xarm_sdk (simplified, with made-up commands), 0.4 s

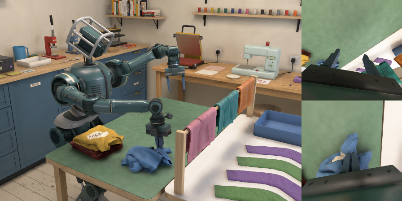R 645 -196 841, 12 1 -99, 99 5 12, 4. L 518 185 1015, 26 -17 -95, 84 53 13, 70. Base. Camera 1316 -1307 1534, -52 79 -33, 84 55 0
right.set_servo_cartesian([644.6, -195.8, 841.3, 173.1, 0.0, 92.8])
right.set_gripper_position(29)
left.set_servo_cartesian([517.6, 185.1, 1015.0, 171.9, 16.3, 119.7])
left.set_gripper_position(544)
base.move(0.0, 0.0, 0.0)

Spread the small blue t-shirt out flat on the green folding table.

right.set_servo_cartesian([635.9, -173.1, 917.8, 170.1, -1.5, 92.9])
right.set_gripper_position(2)
left.set_servo_cartesian([517.6, 185.2, 1015.1, 171.9, 16.3, 119.7])
base.move(-0.1, -0.2, 0.0)
